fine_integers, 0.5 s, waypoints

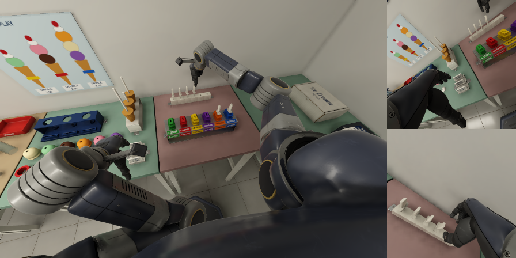R 715 -267 964, -1 -1 -100, 99 -15 0, 25, tips 15 19 124, 15 74 126, 6 43 74, -10 40 66, -21 39 60. L 328 118 1024, 0 0 -100, -100 0 0, 96, tips 15 12 123, 21 -106 124, 4 -106 125, -13 -107 122, -28 -104 102. Base. Camera 102 -27 1421, 54 -21 -82, -36 -93 0
71536,-26726,96367,23762,20498,-156,2468,1468,1921,12433,1494,7437,12579,606,4342,7417,-993,4022,6578,-2141,3867,5955,32769,11779,102443,22213,-22215,-41,9600,1503,1201,12308,2111,-10566,12423,401,-10620,12530,-1255,-10690,12154,-2815,-10436,10223,0,0,0

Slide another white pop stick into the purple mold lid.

71725,-26796,95709,23720,20442,-68,2459,1483,1900,12430,1482,7396,12574,575,4392,7319,-995,4025,6594,-2097,3895,5966,32687,11743,102480,22214,-22214,-21,9600,1501,1196,12309,2112,-10565,12424,401,-10618,12530,-1257,-10691,12154,-2816,-10435,10223,-4,-6,0
